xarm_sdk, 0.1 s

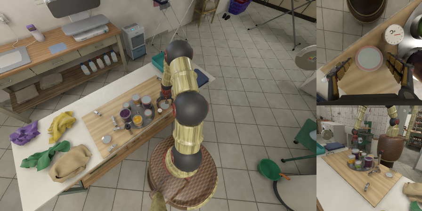R 476 -259 33, -1 0 -100, 50 87 0, 110. Camera 33 147 1003, 42 -31 -85, -59 -80 0
arm.set_servo_cartesian([476.2, -258.7, 32.6, -180.0, -0.4, 150.1])
arm.set_gripper_position(710)

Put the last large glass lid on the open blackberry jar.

arm.set_servo_cartesian([476.1, -258.6, 32.8, -180.0, -0.4, 150.1])
arm.set_gripper_position(517)
